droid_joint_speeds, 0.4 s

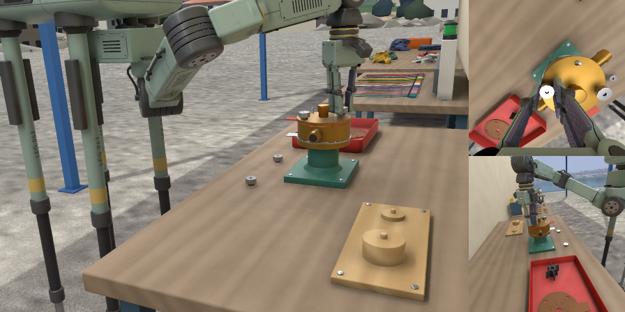R joints 48 113 -76 98 -64 100 97, 698 49 161, 0 0 -100, -68 -74 0, 23. Torso joints 582. Base. Camera 901 -967 350, -41 86 -29, 91 42 -5

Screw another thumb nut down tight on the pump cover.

[0.00, 0.00, 0.00, 0.00, 0.00, 0.00, 0.00, 0.72, 0.000, 0.000, 0.000, 0.000]
